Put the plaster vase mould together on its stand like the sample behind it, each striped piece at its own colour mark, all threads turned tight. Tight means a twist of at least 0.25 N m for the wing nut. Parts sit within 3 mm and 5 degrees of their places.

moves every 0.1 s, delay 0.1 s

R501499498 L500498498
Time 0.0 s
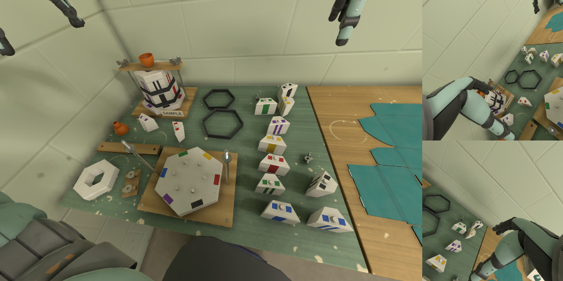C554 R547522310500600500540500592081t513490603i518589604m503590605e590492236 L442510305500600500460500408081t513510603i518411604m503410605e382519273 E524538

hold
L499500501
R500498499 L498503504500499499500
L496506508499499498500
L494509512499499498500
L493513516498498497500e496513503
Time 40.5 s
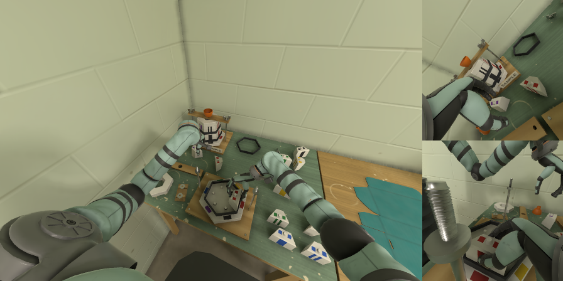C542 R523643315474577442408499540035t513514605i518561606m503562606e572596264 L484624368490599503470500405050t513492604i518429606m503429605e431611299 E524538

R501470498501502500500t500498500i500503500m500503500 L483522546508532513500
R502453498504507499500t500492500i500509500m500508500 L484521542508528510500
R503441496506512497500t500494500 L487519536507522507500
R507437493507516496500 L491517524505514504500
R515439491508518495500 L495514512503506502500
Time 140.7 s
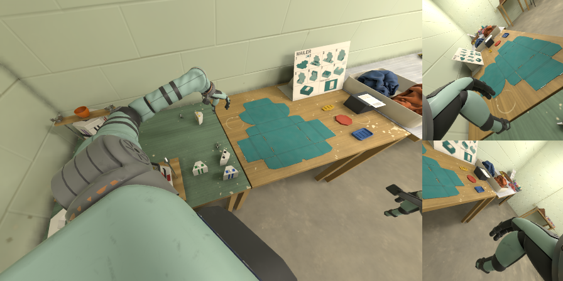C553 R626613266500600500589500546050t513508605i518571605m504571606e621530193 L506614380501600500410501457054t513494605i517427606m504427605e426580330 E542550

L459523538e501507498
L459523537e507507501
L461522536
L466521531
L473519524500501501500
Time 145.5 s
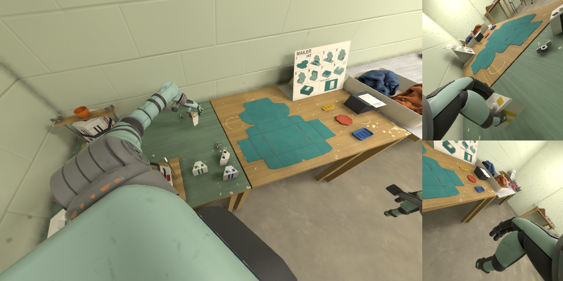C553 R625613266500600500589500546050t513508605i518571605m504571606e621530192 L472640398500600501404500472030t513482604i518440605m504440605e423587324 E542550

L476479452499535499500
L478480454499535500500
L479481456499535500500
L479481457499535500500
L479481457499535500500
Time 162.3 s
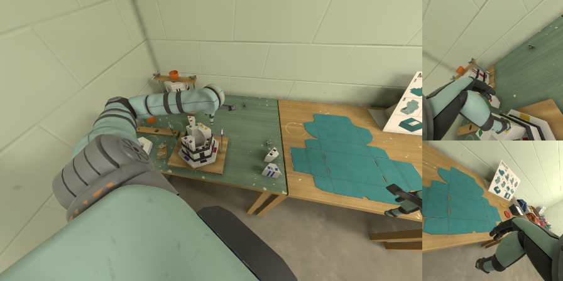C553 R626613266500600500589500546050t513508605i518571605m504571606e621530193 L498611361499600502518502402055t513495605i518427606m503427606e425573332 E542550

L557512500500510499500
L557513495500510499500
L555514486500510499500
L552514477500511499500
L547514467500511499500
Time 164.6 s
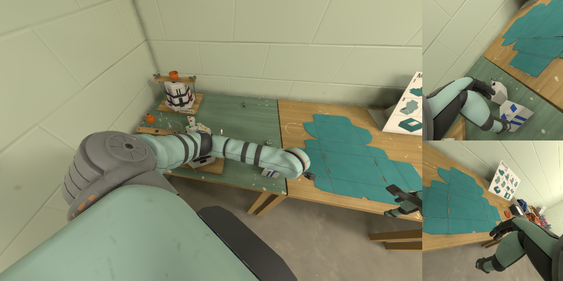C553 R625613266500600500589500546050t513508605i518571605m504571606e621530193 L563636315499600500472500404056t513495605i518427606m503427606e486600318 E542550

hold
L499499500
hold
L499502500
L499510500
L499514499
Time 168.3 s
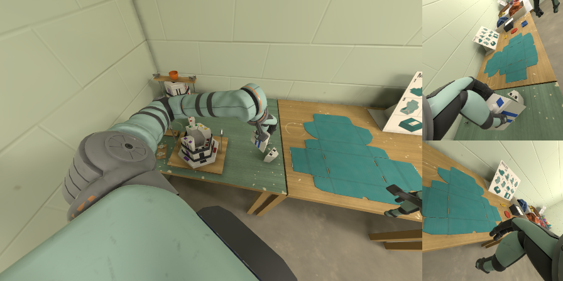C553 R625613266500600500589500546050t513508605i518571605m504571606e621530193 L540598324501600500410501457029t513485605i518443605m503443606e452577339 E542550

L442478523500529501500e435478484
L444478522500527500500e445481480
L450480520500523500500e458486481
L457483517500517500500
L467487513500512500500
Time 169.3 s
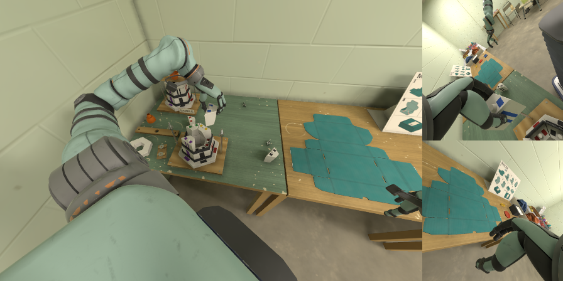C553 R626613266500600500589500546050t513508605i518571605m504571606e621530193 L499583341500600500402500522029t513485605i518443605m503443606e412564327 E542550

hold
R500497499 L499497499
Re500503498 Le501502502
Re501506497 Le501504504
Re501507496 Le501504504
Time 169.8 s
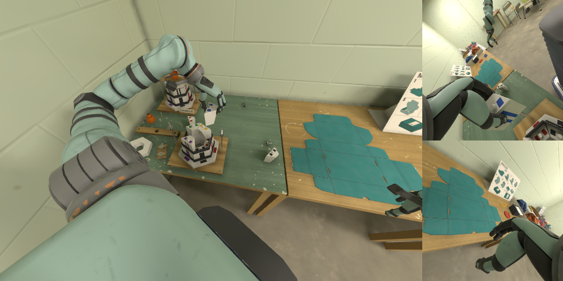C553 R626612266500600500589500546050t513508605i518571605m504571606e621529192 L499582341500600500402500521029t513485605i518443605m503443606e412564327 E542550

R500497499e501508495 L500496499e501504504
Re501508495 Le501504504
Re501510495 Le502505504
Re501509496 Le502504504
Re501509496 L500498498e502505504
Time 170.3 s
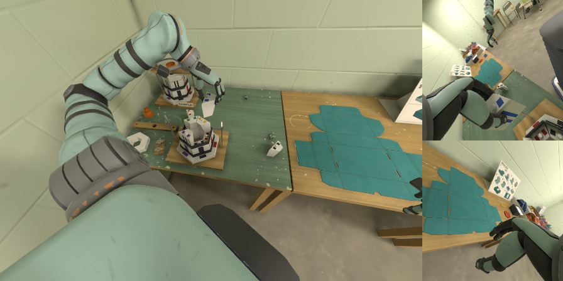C555 R623602263500600500589500546050t513508605i518571605m504571606e619524187 L496572338500600500402500521029t513485605i518443605m503443606e410556325 E542550

R500499499e501511496 L500499498e502506504
R500500498e501510497 L500499499e502505504
Re501507498 Le501504503
R499498499
hold
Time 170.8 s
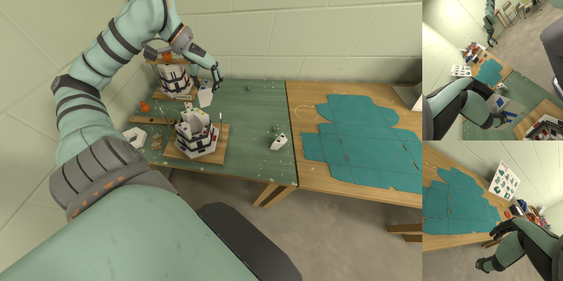C556 R619593259500600500589500546050t513508605i518571605m504571606e616519181 L493563335500600500402500521029t513485605i518443605m503443606e407550323 E542550

hold
Lt503474493i499515496m500511496
hold
hold
L494503500
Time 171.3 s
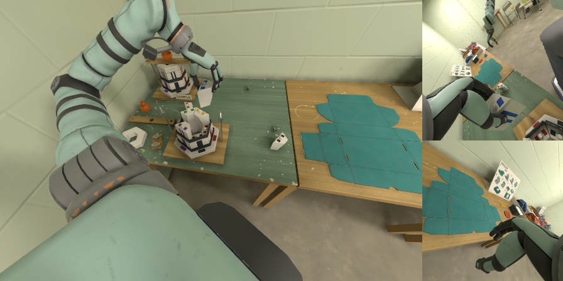C556 R619593260500600500589500546050t513508605i518571605m504571606e616520181 L493563335500600500402500521029t514485605i518443606m503443606e408550324 E542550

L486508502500501500500
L476515505
L465523508
L458528511t500473493i499515495m501510496
L455530512
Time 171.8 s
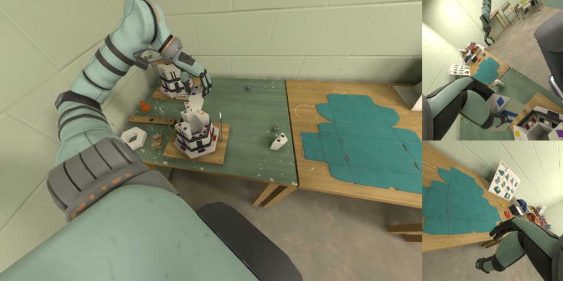C556 R619593260500600500589500546050t513508605i518571605m504571606e616520181 L482570338501600500402501522029t514485605i518443606m503443606e402561318 E542550

L460528510e488529476
L467525508
L478519505
L488513502
L494508500
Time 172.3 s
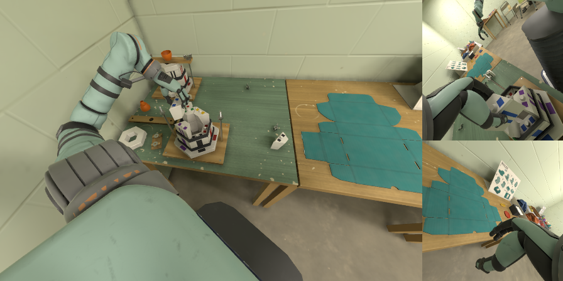C556 R619592259500600500589500546050t513508605i518571605m504571606e616519181 L463584343501600499402501522029t514485605i517443606m503443606e396574305 E542550

L497503499
L499500499
hold
hold
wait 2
L501498498
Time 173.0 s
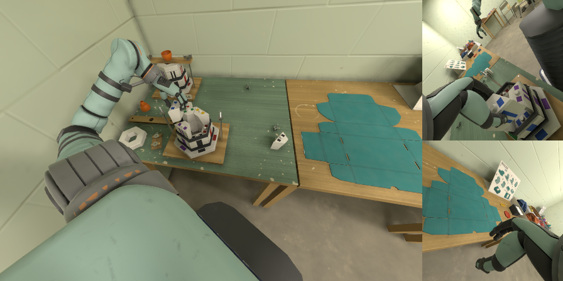C556 R619592259500600500589500546050t513508605i518571605m504571606e616519181 L461587344500600500402500522029t513485605i517443606m503443606e396576304 E542550

hold
hold
L500500498
L500508498502501502500t500474493
L501517498503503504500
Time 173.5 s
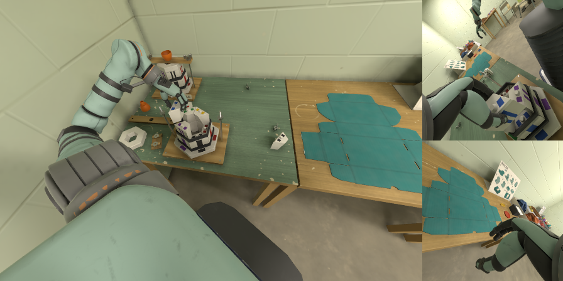C556 R619592259500600500589500546050t513508605i518571605m504571606e616519181 L462588344500600500402500522029t513485605i517443606m503443606e396576304 E542550

L502519498
L502518498501501501500e506518495
L501514498501500500500
L501510498
L501508499
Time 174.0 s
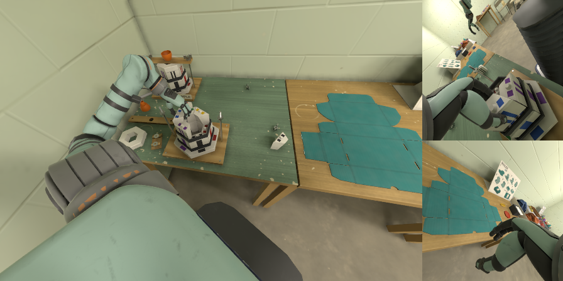C556 R619592259500600500589500546050t513508605i518571605m504571606e616519181 L462599343497600503403496524029t513485605i517443606m503443606e398583302 E542550

L500508499
L500508499
L500507499
hold
hold
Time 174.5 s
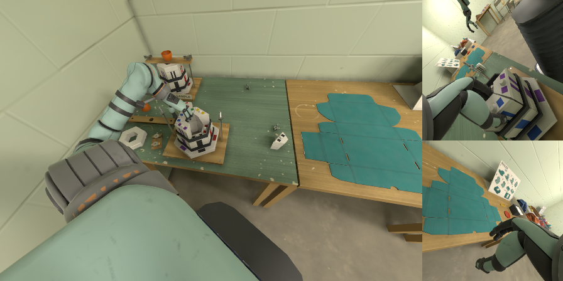C556 R619592259500600500589500546050t513508605i518571605m504571606e616519181 L462604344497600503403496524029t513485605i517444605m503443605e399587300 E542550

Lt501480495i500511497m500508497
Lt500493499i500504499m500503499
L500498499t500501500i500499500m500499500
L500496499t500501500i500499500m500499500
L500485499t500501500i500498500m500498500
L501470498500498500500t500501500i500498500m500498500
L505454496500495499500t500504500i500493500m500493500e494472514
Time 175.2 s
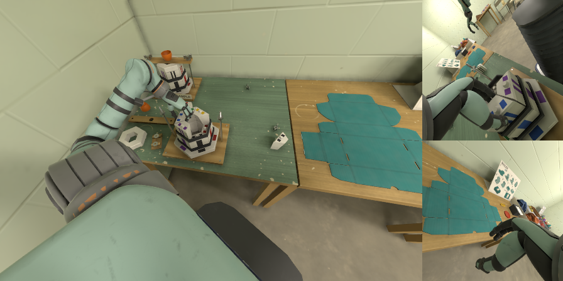C556 R619592259500600500589500546050t513508605i518571605m504571606e616519181 L463599344497600503403496524035t513488605i517441606m503441606e399585301 E542550

L513445494500492499500t500508500i500488500m500488500e497467519
L530450490500490499500i500488500m501488500
L546463486499488499500t500503499
L556478483499487499500
L561490482500487498500t500499500e522474530
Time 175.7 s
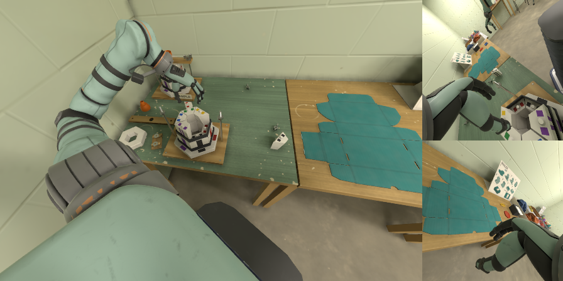C556 R619592259500600500589500546050t513508605i518571605m504571606e616519181 L475577340497600502400497508055t512495605i517428606m504428606e399567312 E542550

L563496481500486497500e529472532
L564499480500486497500e534466533
L562503481500487497500e546480535
L558508482500488497500e556506534
L547519485500490497500
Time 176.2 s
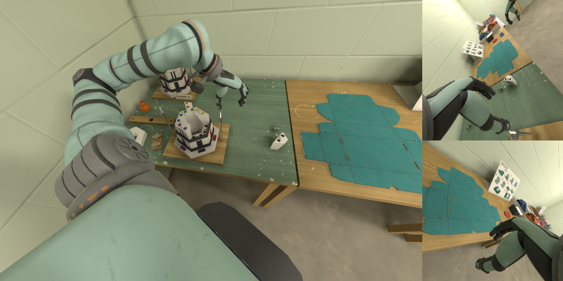C556 R619592259500600500589500546050t513508605i518571605m504571606e616519181 L512576329498600501402498480055t512494605i517427606m504427606e417550330 E542550

L533527490500493498500
L516527494500495498500
L504522496500497498500
L499512497
L499503499
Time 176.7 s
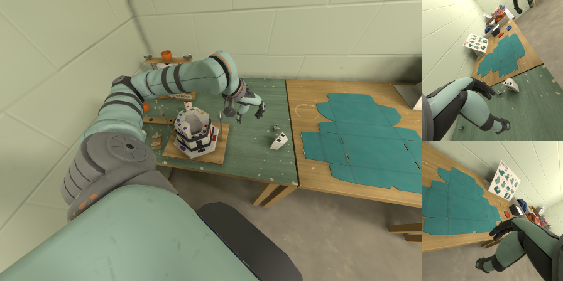C556 R619592259500600500589500546050t513508605i518571605m504571606e616519181 L524589325500600500405500470055t512494605i517427606m504427606e432562336 E542550

hold
hold
hold
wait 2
L499498500
hold
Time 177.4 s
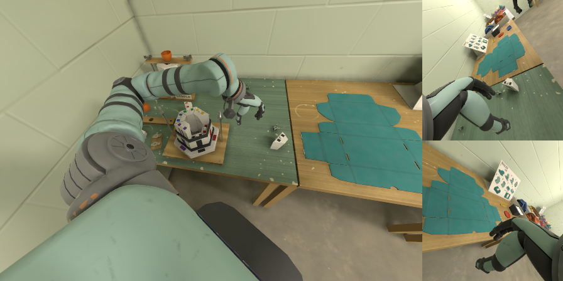C556 R619592259500600500589500546050t513508605i518571605m504571606e616519181 L524590325500600500405500470055t512494605i517427606m504427606e432563336 E542550

hold
L499499499
hold
B504502500
B514509500
B527517500
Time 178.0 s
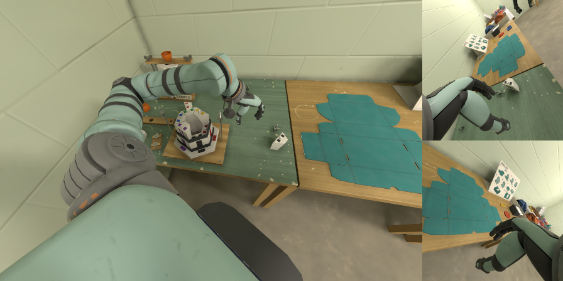C556 R619592260500600501589500546050t513508605i518571605m504571606e616519182 L524589326500600501405501470055t512494605i517427606m504427606e432563337 E542550

B536522500
B538523500
B532520500
B520512500
hold
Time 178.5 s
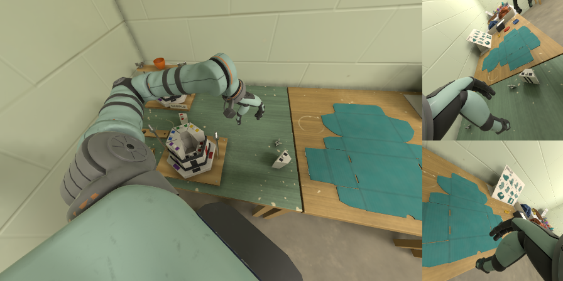C557 R619593258499600499589501546050t513508605i518571605m504571606e615519177 L524591324500600499405500470055t512494605i517427606m504427606e430562331 E542550

hold
hold
hold
hold
hold
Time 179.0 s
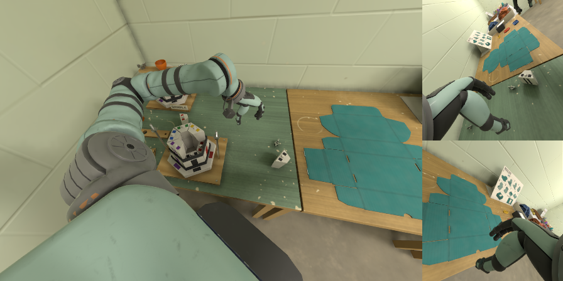C556 R619592260500600501589500546050t513508605i518571605m504571606e616519182 L524590326500600501405501470055t512494605i517427606m504427606e432563337 E542550

hold
hold
hold
hold
L510503495500506500500
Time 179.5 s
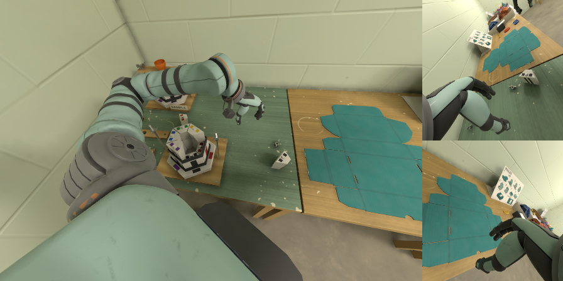C556 R619592259500600500589500546050t513508605i518571605m504571606e616519181 L524590325500600500405501470055t512494605i517427606m504427606e431562336 E542550

L521508489500513500500
L530512483500521500500
L536514478500529500500
L536515476500534500500e544526499
L535515477500535500500e545524496
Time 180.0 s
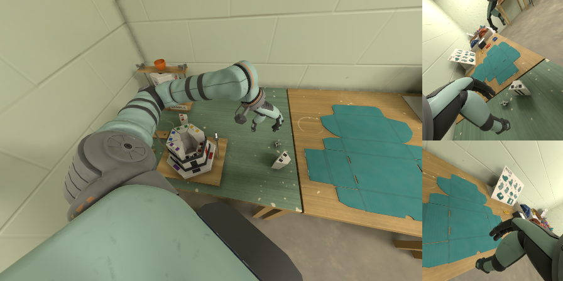C556 R619592259500600500589500546050t513508605i518571605m504571606e616519181 L538596317500600500400500508055t512494605i517427606m504427606e445571337 E542550

L534517478500535499500e546520493
L533519479500534499500e545517490
L528523482500529499500
L522525486501523499500
L512523492501514499500
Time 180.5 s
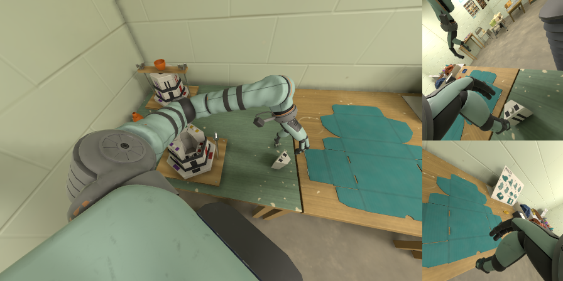C556 R619592259500600500589500546050t513508605i518571605m504571606e615519181 L556608306500600500423500564055t512494605i517427606m504427606e469582333 E542550

L503518497500506500500
L499509499
hold
L498501500
hold
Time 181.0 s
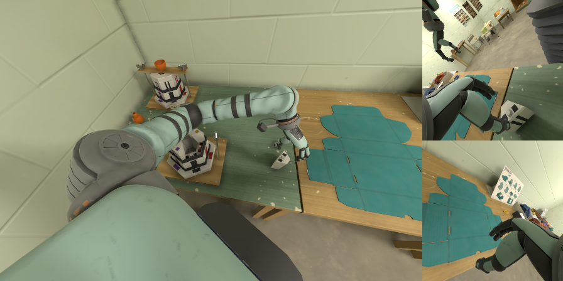C556 R619593259500600500589500546050t513508605i518571605m504571606e616519182 L559615305500600500430499571055t512494605i517427606m504427606e473586330 E542550

L499499501
R498498501
hold
hold
hold
L499499501
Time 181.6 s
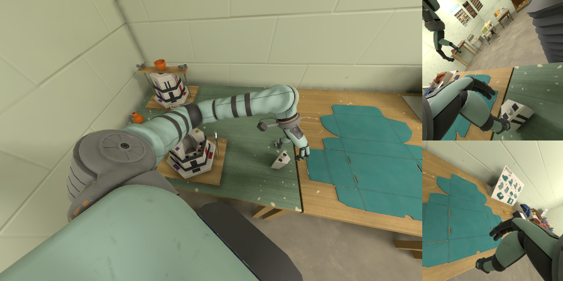C556 R619593259500600500589500546050t513508605i518571605m504571606e616520182 L559614305500600500429499571055t512494605i517427606m504427606e473586330 E542550

Le500495503
hold
L498497500e499492504
hold
hold
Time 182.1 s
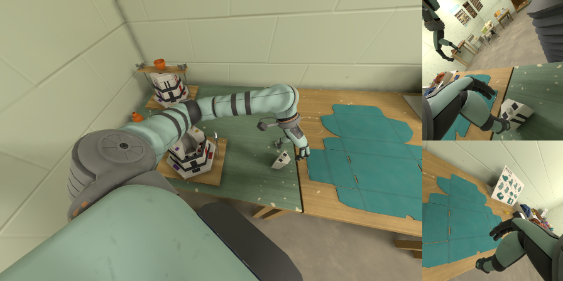C556 R619592259500600500589500546050t513508605i518571605m504571606e615519181 L558614305500600500429500571055t512494605i517427606m504427606e473583331 E542550

hold
hold
hold
Le500484508
L499498499e499468515
Le500462515
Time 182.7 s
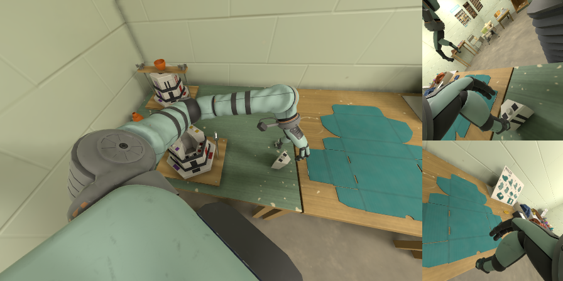C556 R619592259500600500589500546050t513508605i518571605m504571606e616519181 L558614305499600500430500571055t512494605i517427606m504427606e473580333 E542550

Le502462513
Le504463510
Le506464507
Le507468504
hold
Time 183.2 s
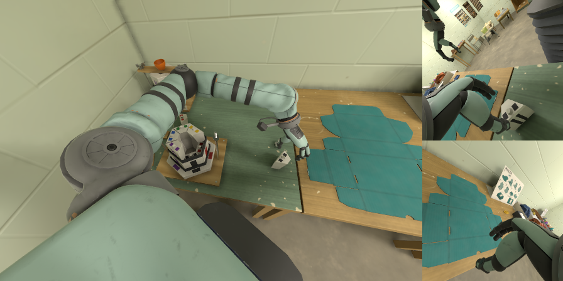C556 R619592259500600500589500546050t513508605i518571605m504571606e616519181 L558614305500600500429500571055t512494605i517427606m504427606e474558340 E542550

hold
L499499500
hold
hold
L498507498
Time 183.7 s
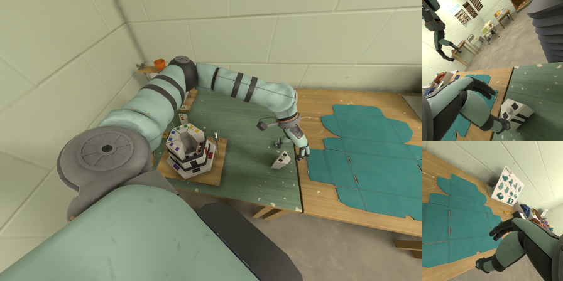C556 R619592259500600500589500546050t513508605i518571605m504571606e616519181 L558614305500600500429500571055t512494605i517427606m504427606e475554340 E542550

L498515497
L498515497
L498512498e501505499
L498507499
hold
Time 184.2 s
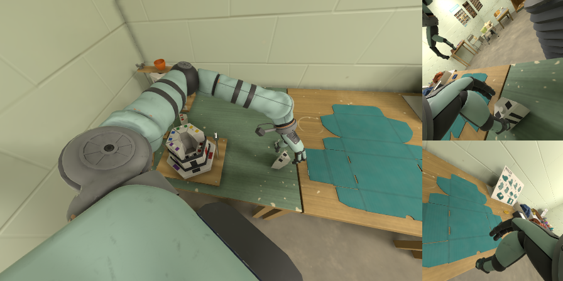C556 R619592259500600500589500546050t513508605i518571605m504571606e615519181 L558621304500600500430500571055t512494605i517427606m504427606e475558339 E542550

hold
L499499500500500499500
hold
hold
L499505499t500498500i500501500m500503500
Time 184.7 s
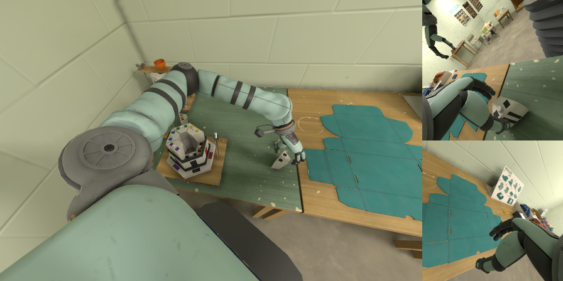C556 R619592259500600500589500546050t513508605i518571605m504571606e615519181 L558622304500600500430500571055t512494605i517427606m504427606e475558339 E542550

L499511499t500495500i500503500m500505500
L500511499m500505500
L500509499t500496500i500503500m500505500
L499505500t500496500i500503500m500506500
Lt500496500i500504500m500506500
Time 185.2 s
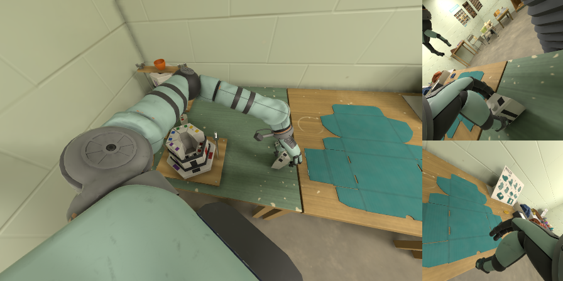C556 R619592259500600500589500546050t513508605i518571605m504571606e615519181 L558627304500600500430500571045t513489605i517430606m504433606e475562339 E542550

Lt500496500i500504500m500506500
Lt500496500i500505500m500506500
Lt500496500i500505500m500506500
Lt500501500i500506500m500501499
Lt500501500i500506500
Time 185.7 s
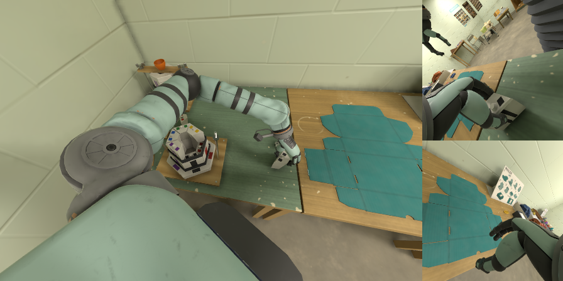C556 R619592259500600500589500546050t513508605i518571605m504571606e615519181 L558627304500600500430500571034t513485605i517437606m504440606e475562339 E542550

Li500507500
Li500505500
L499496499t501489498i500506498m500503499
L499486499500497500500t501479495i500511496m500506498
L498474499500493500500t502473493i500515495m500508498
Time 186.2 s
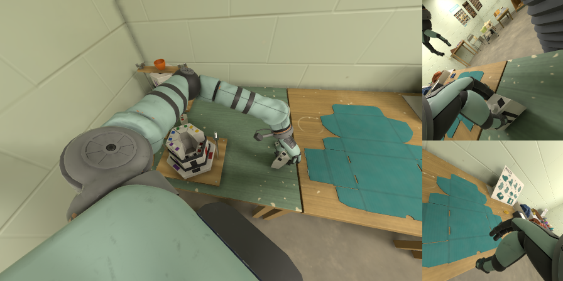C556 R619592259500600500589500546050t513508605i518571605m504571606e615519181 L558627304500600500430500571032t513487605i517443606m504441605e475562339 E542550

L496464497500483500500
L494457496500472500500i499517495m500509498
L492457494500467500500m500509497
L491460493500466501500
L492463493499466501500
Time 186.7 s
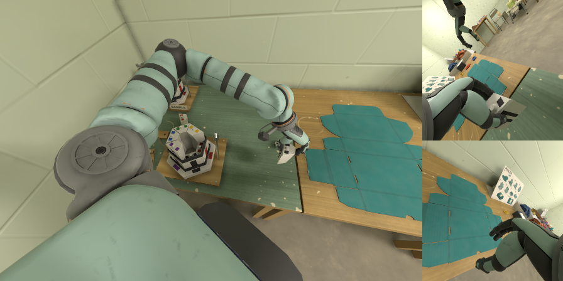C556 R619592259500600500589500546050t513508605i518571605m504571606e616519181 L555606303500600501406500533029t512484604i518443605m504442605e470544341 E542550

L493465494499465499500
L492466494500465499500
L492466493499465500500
L491466493499465500500
L491465492500465500500
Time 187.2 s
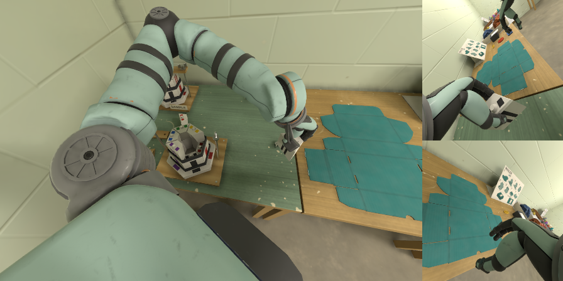C556 R619592259500600500589500546050t513508605i518571605m504571606e616519181 L551587300501600500405501468029t512485604i517443605m504442605e471529340 E542550

L491464492500465501500
L490463492499467501500
L490465493499471501500
L491468494500475501500
L493473494500481501500
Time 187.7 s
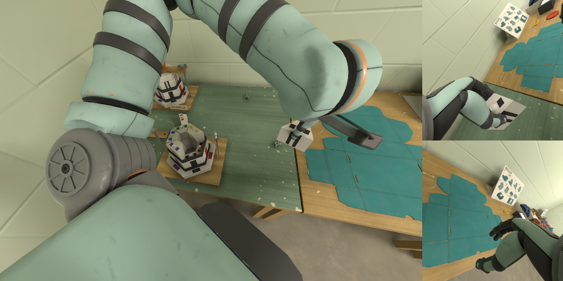C556 R619592259500600500589500546050t513508605i518571605m504571606e615519181 L546568297501600500440501420029t512485604i517443605m504442605e479505329 E542550

L494480495499487501500
L496489497499493501500t503474493i500516495
hold
hold
hold
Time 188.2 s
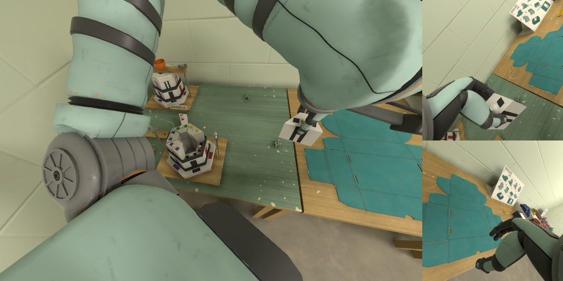C556 R619592259500600500589500546050t513508605i518571605m504571606e616519181 L545562295500600500454500411029t513485605i519443606m504442605e480495321 E542550

hold
hold
B500500503
L499498500 B500500510
B499500521
B499500533
